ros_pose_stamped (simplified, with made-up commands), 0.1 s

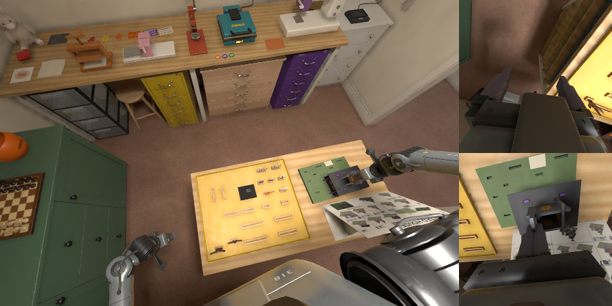R 141 -686 215, -1 0 -100, -12 -99 0, 5. L 241 300 158, 0 0 -100, 7 -100 0, 93. Base. Head -23 69. Camera 211 -22 1051, 33 -14 -93, -39 -92 0
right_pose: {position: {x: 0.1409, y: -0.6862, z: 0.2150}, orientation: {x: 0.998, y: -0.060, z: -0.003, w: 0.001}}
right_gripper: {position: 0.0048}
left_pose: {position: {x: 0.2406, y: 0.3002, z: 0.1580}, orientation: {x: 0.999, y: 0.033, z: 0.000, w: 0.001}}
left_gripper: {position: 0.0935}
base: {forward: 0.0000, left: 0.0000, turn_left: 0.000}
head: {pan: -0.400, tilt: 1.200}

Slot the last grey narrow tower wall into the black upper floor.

right_pose: {position: {x: 0.1409, y: -0.6862, z: 0.2020}, orientation: {x: 0.998, y: -0.060, z: -0.002, w: 0.002}}
right_gripper: {position: 0.0000}
base: {forward: 0.0000, left: -0.0002, turn_left: 0.000}
